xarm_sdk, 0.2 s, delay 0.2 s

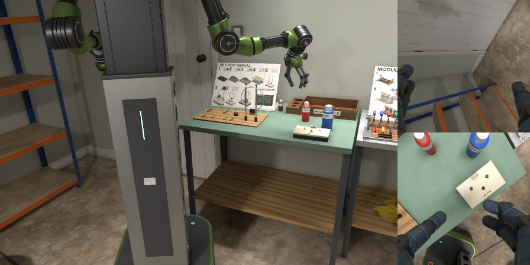R 225 -682 992, 0 -20 -98, -86 -50 10, 48, tips 0 -32 145, 12 34 147, -12 32 146. L 316 222 1081, 87 0 -50, -50 0 -87, 126, tips 0 75 145, 12 -74 147, -12 -74 147. Base. Camera -1258 -238 1367, 93 3 -37, 1 -100 -6
right.set_servo_cartesian([224.8, -682.2, 992.3, 173.9, -10.1, -58.6])
right.set_gripper_position(322)
right.move_thumb(0.0, -32.1, 145.2)
right.move_index(11.5, 33.5, 146.6)
right.move_middle(-11.5, 32.1, 146.3)
left.set_servo_cartesian([315.6, 221.7, 1080.6, -120.0, 0.0, -90.0])
left.set_gripper_position(850)
left.move_thumb(0.0, 75.1, 145.5)
left.move_index(11.5, -74.0, 146.6)
left.move_middle(-11.5, -74.0, 146.6)
base.move(0.0, 0.0, 0.0)

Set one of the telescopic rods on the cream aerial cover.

right.set_servo_cartesian([262.0, -641.0, 988.6, 159.9, -11.6, -9.6])
right.set_gripper_position(210)
right.move_thumb(0.0, -20.2, 143.7)
right.move_index(11.5, 22.6, 145.7)
right.move_middle(-11.5, 21.8, 145.3)
left.set_servo_cartesian([315.4, 221.5, 1080.9, -120.0, 0.0, -90.1])
left.move_thumb(0.0, 75.2, 145.4)
left.move_index(11.5, -74.1, 146.5)
left.move_middle(-11.5, -74.1, 146.5)
base.move(-0.1, -0.1, 0.0)
